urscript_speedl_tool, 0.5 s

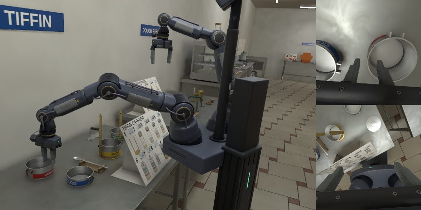R 27 146 1467, 0 100 0, 76 0 65, 110. L -464 596 1084, 0 100 0, -94 0 35, 36. Base. Camera 684, 2 26 96, 100 -7 0

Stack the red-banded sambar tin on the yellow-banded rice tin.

speedl(in_tool([0.000, 0.000, 0.000, 0.00, 0.00, 0.00]), a=5) # right
rq_move(0) # right
speedl(in_tool([-0.002, 0.000, 0.072, 0.00, 0.00, -0.01]), a=5) # left
rq_move(173) # left
set_base([0.000, 0.000, 0.000])
